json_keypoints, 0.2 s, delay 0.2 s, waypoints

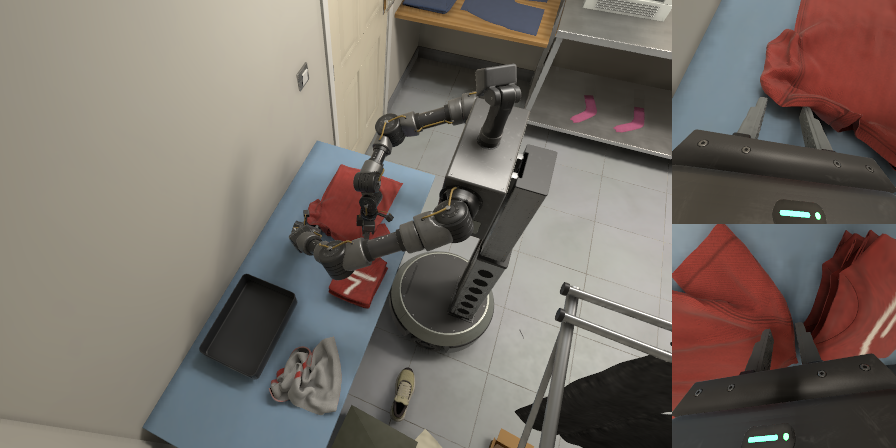R 385 172 59, 0 28 -96, -42 87 25, 32. L 632 199 38, 22 -66 -72, -97 -9 -21, 47. Base. Camera 64 959 1573, 26 -45 -85, -91 -41 -6
{"right": {"points": [384.8, 139.4, 174.5, 395.8, 149.9, 52.7, 373.8, 195.1, 65.7]}, "left": {"points": [605.5, 278.2, 123.6, 599.6, 195.7, 30.4, 664.6, 201.9, 44.8]}, "base": [0.0, 0.0, 0.000]}

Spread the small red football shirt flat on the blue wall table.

{"right": {"points": [382.4, 136.2, 205.4, 396.5, 140.8, 82.7, 368.1, 191.0, 95.6]}, "left": {"points": [608.8, 296.3, 157.9, 598.9, 216.7, 62.1, 667.3, 225.5, 73.1]}}
